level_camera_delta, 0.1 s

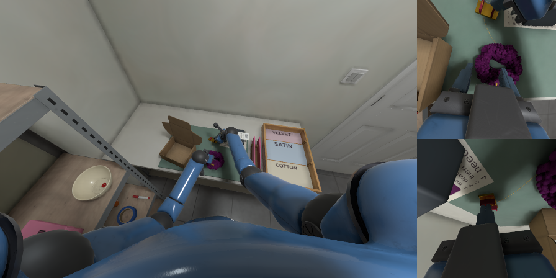R 57 840 592, -34 84 42, -57 17 -80, 0. L -7 805 422, 17 87 47, 94 0 -33, 62. Base. Head -7 55. Camera 895, 0 82 57, 100 0 0

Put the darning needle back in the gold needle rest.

R499505500500500500500 L500500499 B500500500 E500500
